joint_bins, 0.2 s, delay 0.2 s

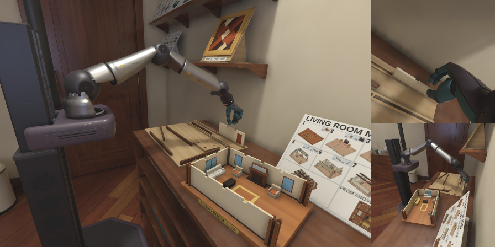R joints -10 69 -29 53 51 29 -31, 801 -8 129, 0 0 -100, 100 1 0, 16, tips 15 31 125, 24 62 125, 7 62 125, -10 40 66, -21 39 60. Torso joints 694. Base. Camera 71 -766 460, 46 83 -32, 88 -48 2

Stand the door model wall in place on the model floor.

128 128 128 128 128 128 128 43 128 128 128 128 128 128 128 128 128 128 128 128 128 128 128 128 128 128 128
